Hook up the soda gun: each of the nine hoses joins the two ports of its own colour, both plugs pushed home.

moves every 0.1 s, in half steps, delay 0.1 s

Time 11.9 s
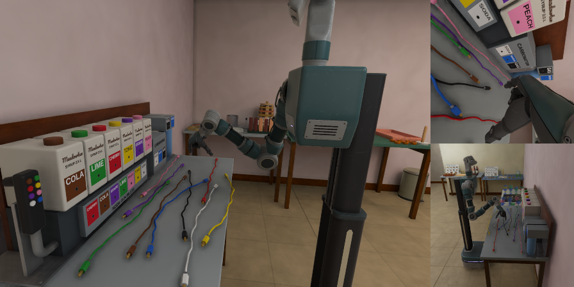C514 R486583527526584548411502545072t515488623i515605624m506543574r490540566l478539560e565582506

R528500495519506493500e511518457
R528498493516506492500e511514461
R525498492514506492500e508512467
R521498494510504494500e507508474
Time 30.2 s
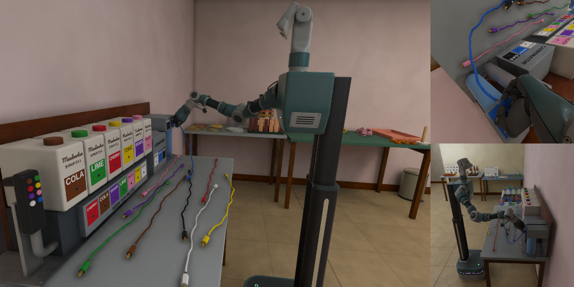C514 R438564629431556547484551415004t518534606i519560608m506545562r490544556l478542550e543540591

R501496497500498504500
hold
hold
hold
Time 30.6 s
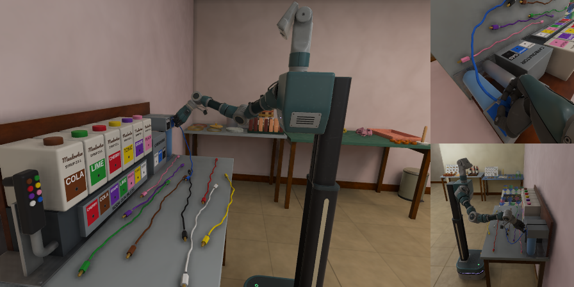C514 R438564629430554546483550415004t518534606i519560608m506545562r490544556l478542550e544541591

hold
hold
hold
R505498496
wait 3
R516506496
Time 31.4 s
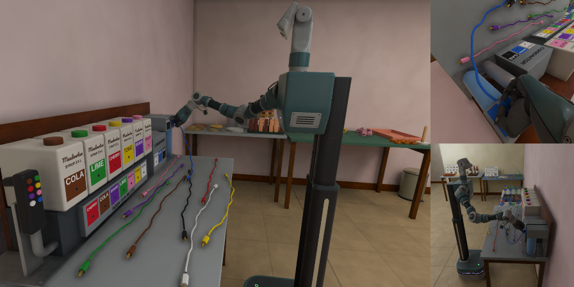C514 R439564629430554546483550415004t518534606i519560608m506545562r490544556l478542550e544541591

R529518493
R541532490496504501500
R543540490493510503500
R535544491488514502500
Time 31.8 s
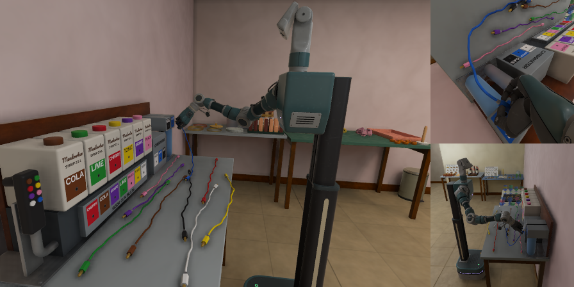C514 R446570628431555547480548414004t518534606i519560608m506545562r490544556l478542550e553547593

R524542491484516504500
R519540488482516505500
R519540488484518504500
R520540490485518506500t500504497i501491494
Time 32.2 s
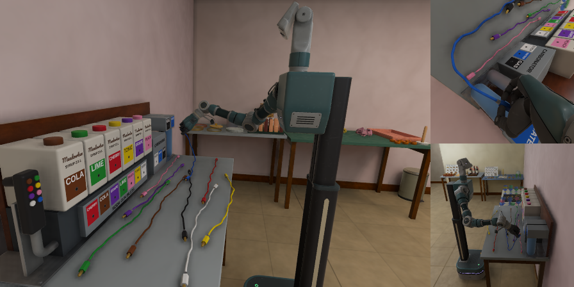C514 R451580626435559548468536413004t517534606i519560608m506545562r490544556l478542550e560553591

R520540490483518507500
R520540490482518505500
R520540490484518504500
R520538490484518504500
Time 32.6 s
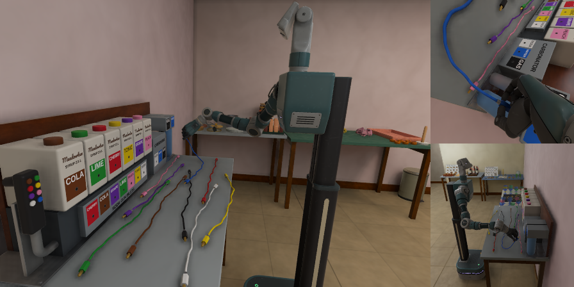C514 R454588625439563549456525414004t517533606i518560607m506545562r490544556l478542550e566559588

R520538490484518504500
R520540490485516506500
R520540490485516506500e514530475
R520540490482518505500
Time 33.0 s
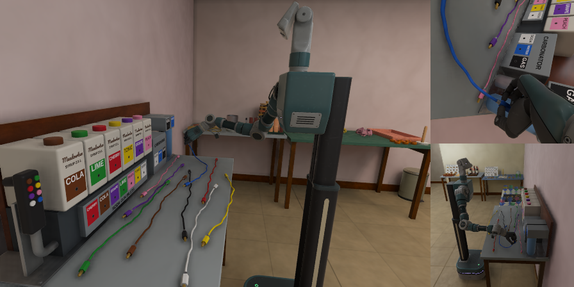C514 R459597623443566549444513418004t517533606i518559607m506545562r490544556l478542550e570565584

R518540491484518504500
R516548492486516503500
R514556492489512504500
R509552495494508502500
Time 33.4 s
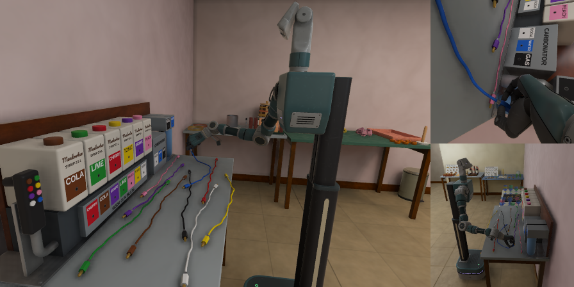C514 R462608622448571548434502425004t517533606i518559607m506545562r490544556l478542550e573570579

R504544499
R501534497500500500500
R501526497
R503518497
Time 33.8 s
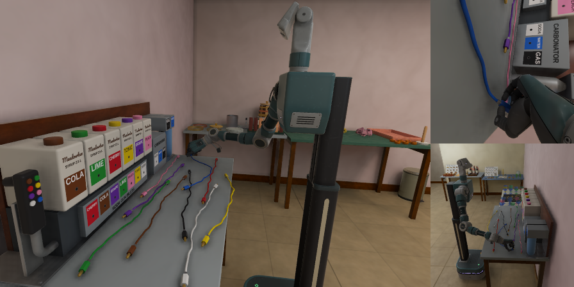C514 R463617622448571547432500426004t517533606i518560607m506545562r490544556l478542550e571572576

R503512497t500505497
Rt500508496i502489494
Rt500507496i502490494
hold
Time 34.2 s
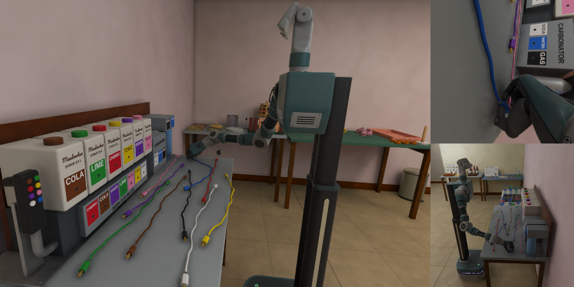C514 R463620622448571547432500426005t517533606i518560607m506545562r490544556l478542550e571572576

Rt500506496i502491495
Rt500504498i501493496
Rt500502499i500498499
Rt500499500i500501500
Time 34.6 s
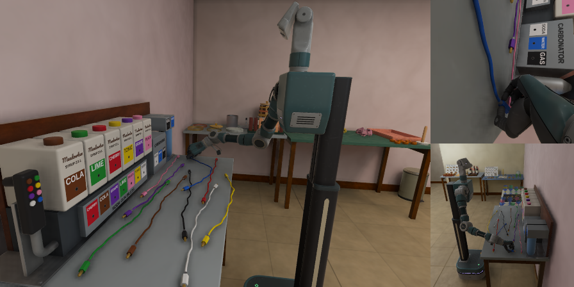C514 R463620622448571547432500426005t517532607i518560607m506545562r490544556l478542550e571572576

Rt500499500i500501500
Rt500498500i500502500
Rt500497501i500502500
Rt500494501i499505500m500499502r500499501l500499501
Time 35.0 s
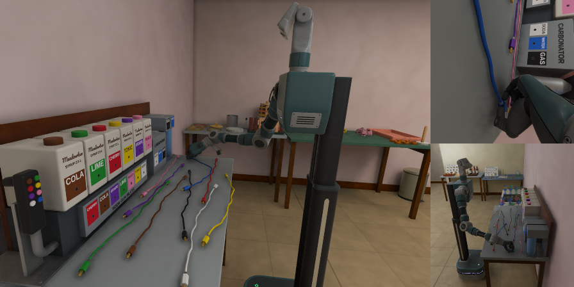C514 R463620622448571547432500426008t517531607i518562607m506545562r490544556l478542550e571572576

Rt500496500i499505500m500499506r500500503l501497503
Rt500498499r500499504l500499504
R501498497m500500506r500498507l501498504
Rm500500506l501499505
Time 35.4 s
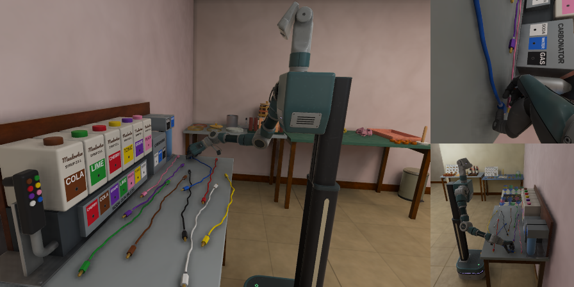C514 R463620622448571547432500426014t517526607i517567607m506544569r490542561l478540555e571572576

Rr500499502
Rm500500503r500500502l500500503
hold
hold
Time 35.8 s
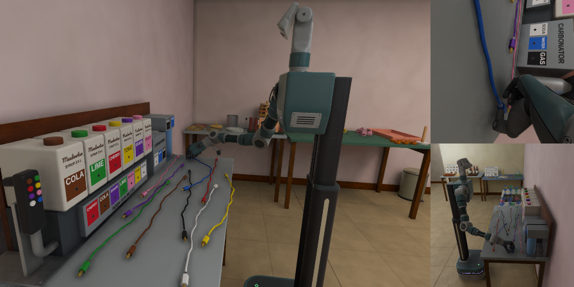C514 R463620622448571547432500426014t517526607i517567607m506544574r490541565l479539559e571572576

Rr500499501l500500501
hold
hold
R499498498
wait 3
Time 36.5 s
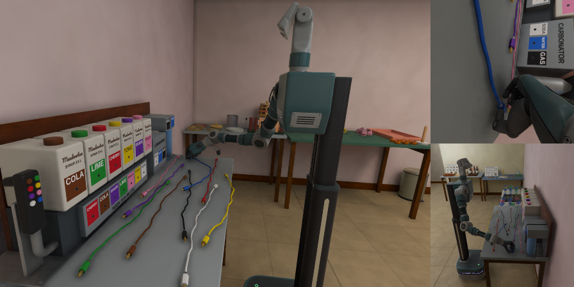C514 R462620622448571547432500426014t517526606i517567607m506544574r490540566l478539560e570572576

R503498503t500505500i500495500
R502498510
R501498508i500495500
Rt500502500i500495500
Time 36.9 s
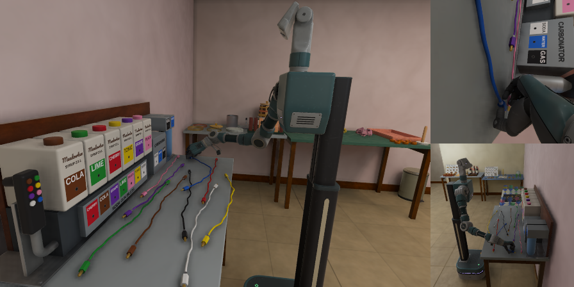C514 R462620623448571547432500426008t517531607i518563608m506544574r490540566l478539560e569572576

Ri500495500
Rt500498500i500495500
Rt501501498i501497498
Rt501509495i502492494m500500498r500500498l501501498
